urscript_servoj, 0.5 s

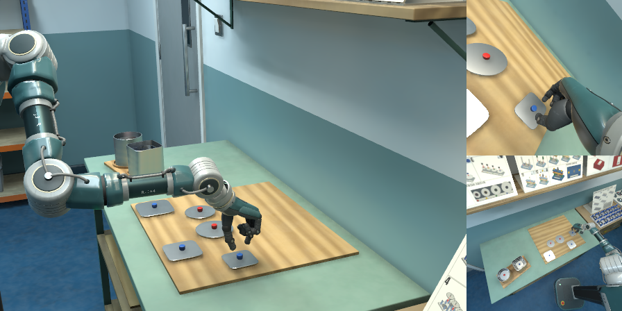R joints -46 14 77 91 61 -55 -24, -3 -645 885, -1 0 -100, 64 -77 0, 16, tips 15 26 124, 15 69 125, 7 44 74, -10 41 66, -21 39 60. Torso joints 825. Base. Camera -1221 -682 1510, 95 4 -32, 3 -100 -2
servoj([-0.8019, 0.2367, 1.3359, 1.5837, 1.0709, -0.9669, -0.4273])
rq_move(213)
set_thumb([0.015, 0.026, 0.124])
set_index([0.015, 0.069, 0.125])
set_middle([0.007, 0.044, 0.074])
set_ring([-0.010, 0.041, 0.066])
set_little([-0.021, 0.039, 0.060])
set_torso([0.825])
set_base([0.000, 0.000, 0.0000])

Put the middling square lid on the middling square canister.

servoj([-0.7943, 0.2369, 1.3280, 1.5781, 1.0645, -0.9600, -0.4279])
rq_move(214)
set_middle([0.006, 0.044, 0.075])
set_base([0.000, 0.000, -0.0001])
